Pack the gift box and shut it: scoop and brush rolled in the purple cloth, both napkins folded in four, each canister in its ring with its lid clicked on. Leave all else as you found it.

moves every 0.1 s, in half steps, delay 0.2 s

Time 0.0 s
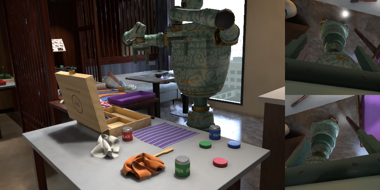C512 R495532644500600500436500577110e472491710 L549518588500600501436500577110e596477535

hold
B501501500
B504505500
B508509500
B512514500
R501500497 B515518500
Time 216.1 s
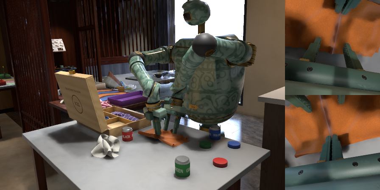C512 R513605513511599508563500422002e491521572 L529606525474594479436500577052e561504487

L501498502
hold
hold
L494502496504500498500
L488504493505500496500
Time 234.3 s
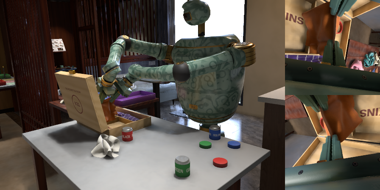C512 R438575563459582540552557436002e472498605 L451576574430571506448443564003e544533524

R488496517522500518500 L489492523522502518500e505514487
R482504524522498518500 L482502528524502518500e504520503
R479514525517498517500 L479514532520502515500
R486528518508500507500 L489528518
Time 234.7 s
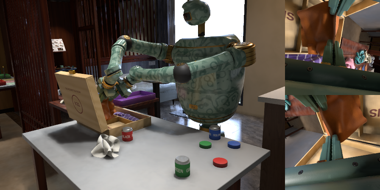C512 R437574565451572549545569444002e474498600 L449575577423563514454431556003e545535522

R499540503497500499500 L504540503500500500500e507532510
R512542483490500493500 L516542486490500493500e504514498
R520536473486500489500 L521538475486500489500e499490487
R525532468482500486500 L528534469482500486500e496474482
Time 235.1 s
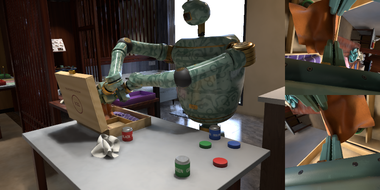C512 R434579568447566553542575449002e474502598 L446581581420557519459424551003e546541525

R527530468481500487500 L530532466482500484500
R526528466481498487500 L530530464482500484500
R528526465482498484500e491526513 L531528463482500484500
R530524464482500484500 L531526463482498484500
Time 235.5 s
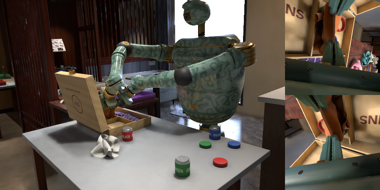C512 R438586563453574547547567442002e473507598 L450588576425564513453433558003e546538522

R528522465481500487500 L530524464482498484500
R524518471484500490500 L526520470485500487500
R517512481489500492500 L520514477489500492500
R508506489493498494500
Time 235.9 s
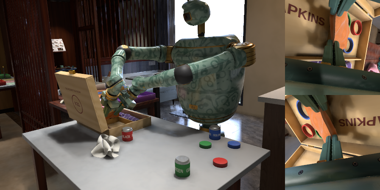C512 R445593555462586535554551433002e472512599 L457595567433574503446449566003e546535518

R503502496 L503500496496500497500
hold
L503498501500500500500
hold
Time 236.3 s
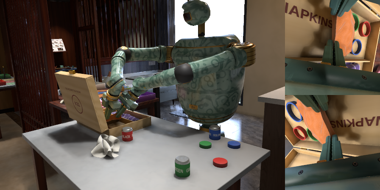C512 R447594552465589530556545431002e471514600 L460597564436577499444454569003e546534517

hold
R505500496497500499500 L505502496497500499500
R508504489496500495500 L508506489496500495500
R514510482493502494500 L513510481492500493500
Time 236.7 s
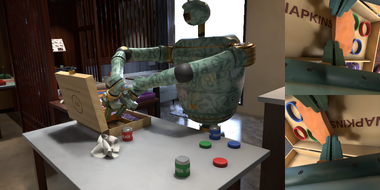C512 R447594552465589530557545431002e471514600 L460596564436577499444454569003e546534517

R516512477490502493500 L517512474489500492500
R518512476489500492500 L519514474489500492500
R519512475489500490500 L519514474489498492500
R519514475489500490500 L519514474489498492500
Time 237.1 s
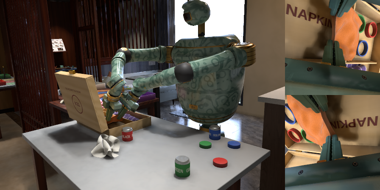C512 R450596549469591526558540429002e471516600 L462599560440580495442460571003e546533516

R518514476489500492500 L517512474489500492500
R518512476489500492500 L519512474489500490500
R519512475489500490500 L520512473487500491500
R519510475487500491500 L520512473487500491500
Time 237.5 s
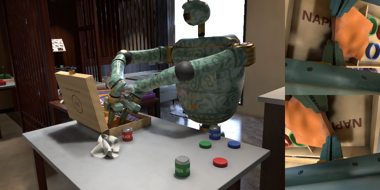C512 R453599543476595519560530426002e472519599 L466602555445582489440469574003e546532514

R518510476488500493500 L519512475489500490500
R516508482490500493500 L515510480491498491500
R511506486493500494500 L512510483493498494500
R506504493
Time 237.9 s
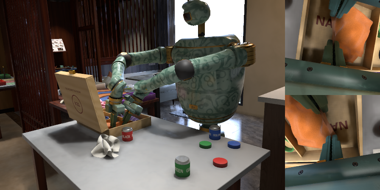C512 R457602538482598511562520424002e472522599 L470604549450585482438480576003e546530513

hold
hold
L502502499499500498500
hold
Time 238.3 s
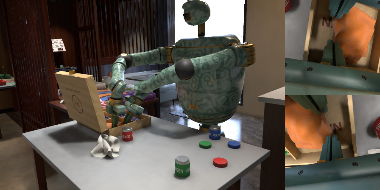C512 R459603536485598508562516423002e472524599 L472605547452585479438483576003e546530513

hold
R500498500497500499504 L504502498497500499510
R502496499496500497508 L503500496494500496507
R501496497495500494500 L504496498493500494500
R503494496493498494503 L505494497493500494504
R505490497493498494500 L506486495491500495500
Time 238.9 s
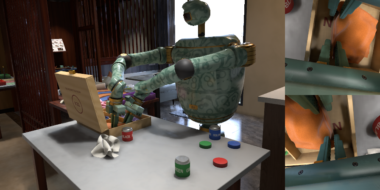C512 R459603536485599507562514423010e471524600 L472606547454586478437486577010e546529514

R506482495492500493500 L508480494490500493500
R508478494493500494500 L511474495
R509476496 L509470496496500497500
R509474496 L512470497
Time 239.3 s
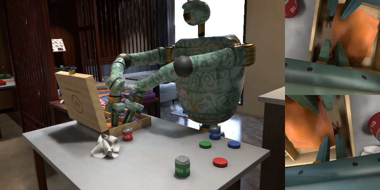C512 R459601535490599502563508423013e470524603 L473604546457586473437492577014e545526516

R509472496499500498503 L511472499499498498503
R510474498 L513472499
R510474498 L513472500502500499500
R513476499503500501500 L516472501
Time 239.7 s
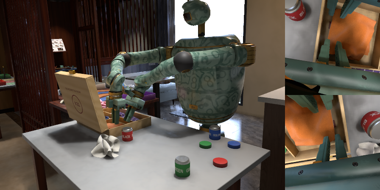C512 R461596534491600500563505423013e470521604 L475598545458586471437495578014e545521514

R514476498504500500500 L518476500502500499500e507486481
R513474500 L519476502502500499500
R513476500502500499503 L519476502504500498503
R513476500504500498500 L519474502
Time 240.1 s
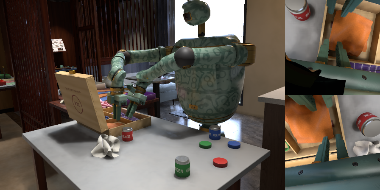C512 R463591533492600500563506423016e470518603 L478592545459587472437495577017e546516511

R514476498 L518476500502500499500
R513480499 L514480502
R508486498 L510486502501500497500
R504492500 L505492502
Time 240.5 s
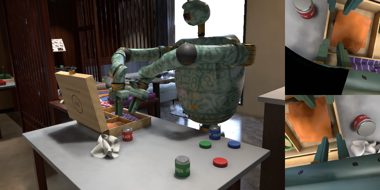C512 R466585533493600503563507423019e470514602 L482586545459588474437494577020e548512507

hold
R503498501502500499500
hold
R500500500
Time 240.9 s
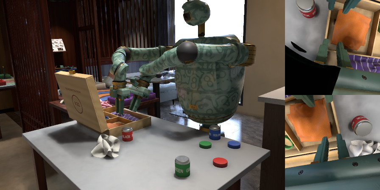C512 R467583533493600503563507423019e471513602 L484584546460588474437494577020e548511507

hold
L504498498
L513494485
L525490468500500500503
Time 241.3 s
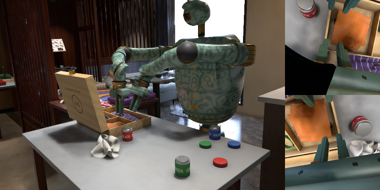C512 R467584533493600503563507423019e471513602 L484584546460588474437494577020e548511507

L541486450499500498500
L550482437498500496504
L553482429500498496500e546480432
L548482424500498496500e550486432
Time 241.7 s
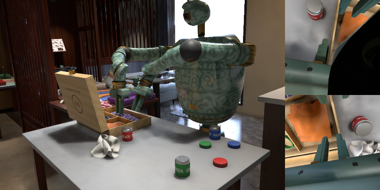C512 R467584533493600503563507423019e471513602 L489582539460588474437494577023e552508500

L537488419500500496500
L524494414500500496500
L511498411497500495500
L504500410497500495503
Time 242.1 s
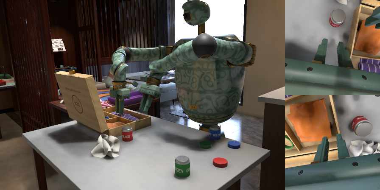C512 R467584533493600503563507423019e471513602 L498579525462589474437496577024e562504486

L499504408
L492510411500500496500
L478518420
L462526427501500497503
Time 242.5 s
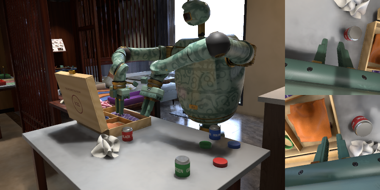C512 R467584533493600503563507423019e471513602 L500579506465590474437498577024e572504477

L451532437
L448534445
L454528458
R501498502 L466518470500500500500
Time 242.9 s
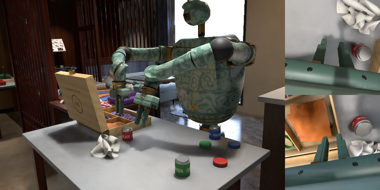C512 R467584533493600503563507423019e471513602 L494584489468591475437499578027e572510475

L482508486
L495502498
hold
hold
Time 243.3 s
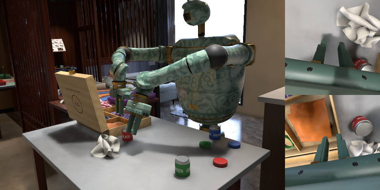C512 R467583533493600503563507423019e471513602 L485590480469592475437499577027e568515478

hold
R507496490496496500503 L510496489500504500500
R512490479492490502507 L524492476500508500500
R520486467488484503500 L540488459499512498500
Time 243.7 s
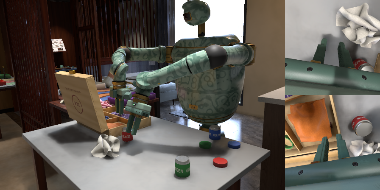C512 R467583533493600503563507423019e471513602 L485590480468591475437499577027e568515478

R522484457484480503500 L548486451501516497500
R519488451482476504500 L548488451501518497500
R515494447483474506503 L541490456501516497500
R510500442486474507500 L534494464501514497500
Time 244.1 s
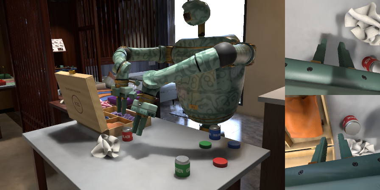C512 R470582527492600496570503429026e471513600 L491588474467592477442500582027e577513472

R506504442486476509500 L528496471501514497500
R506508442486476509500 L528498474500512500500
R503510441484474508500 L526498475500512500500
R502510437484474508500 L526500475501514497500
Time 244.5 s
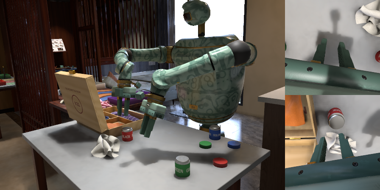C512 R473581516490598483582499443029e474515595 L499587465466592482453500588027e586512466

R499516436486474509500 L524500476501514497500
R495526434490476507500 L522504476500512500500
R492534435493478503500 L517506481500512500500
R491530447494482501500 L513504485500510500500
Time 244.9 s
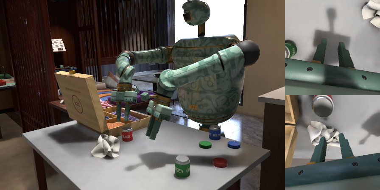C512 R473583502489595471592499460029e477520588 L505587460465593485462500592027e593512464

R491522462496488502500 L509502491500506500500
R493512481496494502500 L505500497
hold
L500498500
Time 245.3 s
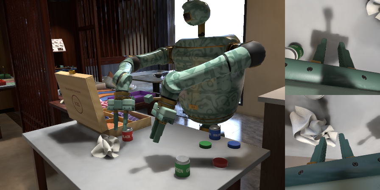C512 R471590489492594466597499475029e485526579 L508588455464593488470500595027e596513462

hold
hold
R503502496
R506508493496498502497
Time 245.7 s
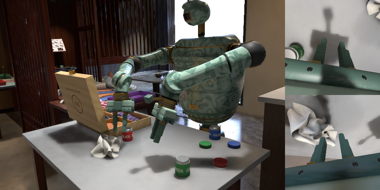C512 R471591488492593465597499476029e486527578 L508588455464593488470500595027e596513462

R511514486495496503500
R512516483492494502500
R513518481492494502500
R509520482492496502500
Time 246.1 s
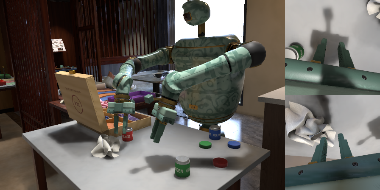C512 R472592487491593463597500477026e487528578 L508588455464593488470500595027e596513462

R507522486493496503500
R504526489493496503497
R498526492494498501500
R495526494496498500500
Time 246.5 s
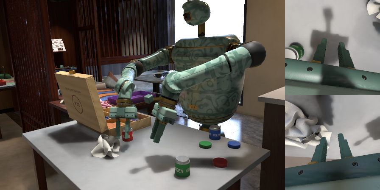C512 R474597483492590458598500481026e489532576 L508588455464593488470500595027e596513462

R487520500496498502500
R480516505
R474512506
R478510504
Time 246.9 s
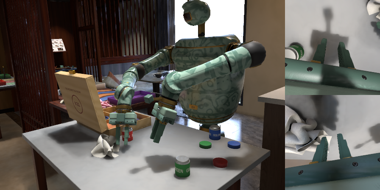C512 R473603481492589454599500483023e491537576 L508588455464593488470500595027e596513462

R487512500
R495512498
hold
R500500500
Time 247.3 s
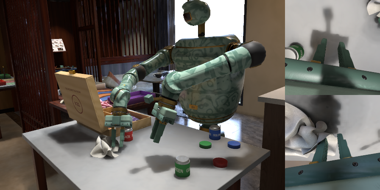C512 R468606482492589454599500483023e492538575 L508588455464593488470500595027e596513462

hold
hold
R498500501
R496504502
R495508503497500499500
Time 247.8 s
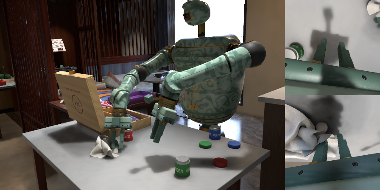C512 R468607482492588454599500483023e493539574 L508588455464593488470500595027e596513462

R496506502
R496502502
hold
hold
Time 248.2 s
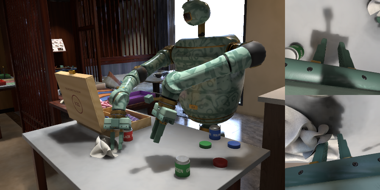C512 R467608482492588453599500483023e494540574 L508588455464593488470500595027e596513462

hold
hold
R502500499
R502500499500500500496
R500502500
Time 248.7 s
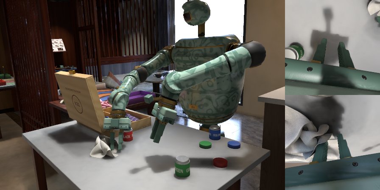C512 R467608482492588453599500483023e494540574 L508588455464593488470500595027e596513462

R498500501500500500495
R500500500
R500500500500500500496
hold
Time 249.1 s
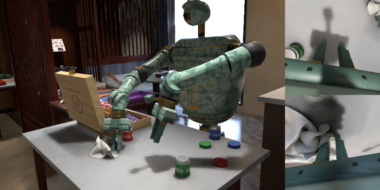C512 R467609482492588453599500483014e495540573 L508588455464593488470500595027e596513462

R500500500500500500496
hold
R502502499500500500505
hold
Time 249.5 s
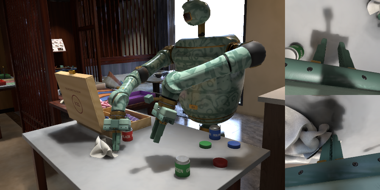C512 R467609482492588453599500483002e496541573 L508588455464593488470500595027e596513462

R502502499500500500495
R500500500
hold
R501502502
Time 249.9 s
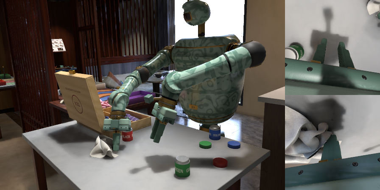C512 R467609481492588453599500483000e496541572 L508588455464593488470500595027e596513462

hold
hold
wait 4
R501496502
R502494504501500502510
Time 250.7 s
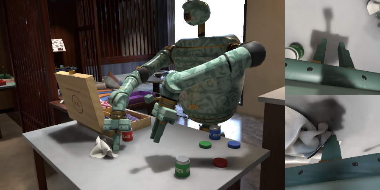C512 R467609481492588453599500483000e496541572 L508588455464593488470500595027e596513462

R500490504501500502509
R500490504502500499517
R499492503
hold
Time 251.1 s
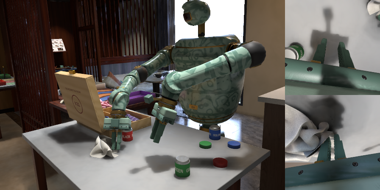C512 R467608482492588454599501483008e494540573 L508588455464593488470500595027e596513462

hold
R499498503498500501505
hold
hold
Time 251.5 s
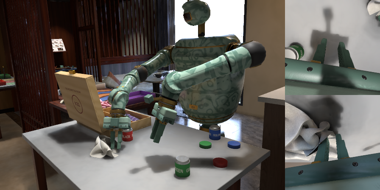C512 R467607482492589454599500483017e494539573 L508588455464593488470500595027e596513462

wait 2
R496498502
R493498503502500499500
R491498504
R491502504
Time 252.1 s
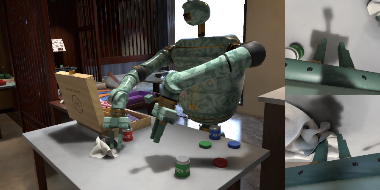C512 R466607482492588453599500483022e493539574 L508588455464593488470500595027e596513462

R491506504
R495506503
hold
hold
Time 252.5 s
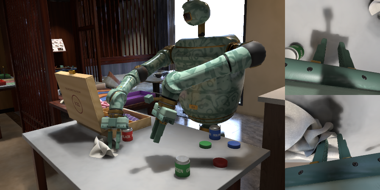C512 R464608483492589454599500483022e495540573 L508588455464593488470500595027e596513462

R505490502
R510482502501500502500
R512474507503494505500
R514468511507488510500
